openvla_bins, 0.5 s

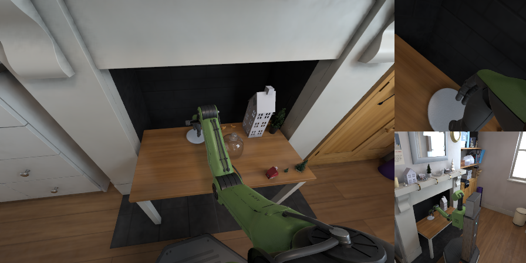R 0 -2 767, -1 72 70, -23 -68 70, 39, tips 15 18 124, 23 72 125, 6 72 125, -10 40 65. Base. Head -14 45. Camera 606, 0 -71 -70

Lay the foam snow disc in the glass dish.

118 98 162 114 131 123 104 127 121 130 129 134 128 128 134 130 128 128 130 128 128 128 128 128
